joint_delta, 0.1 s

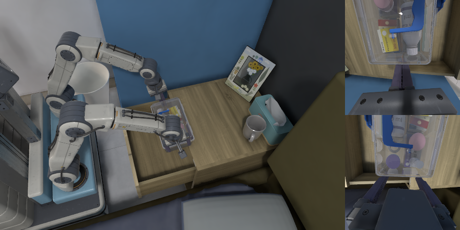R joints 9 18 97 13 55 -105, 738 -214 263, 21 15 -97, 98 -3 21, 77. L joints -21 20 93 -4 53 113, 740 24 265, 24 -4 -97, -97 -1 -24, 0. Torso joints 179. Camera 551 -664 1185, 19 54 -82, 96 -29 2

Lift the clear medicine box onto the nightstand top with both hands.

R498616307499576517500 L510615306506566483505
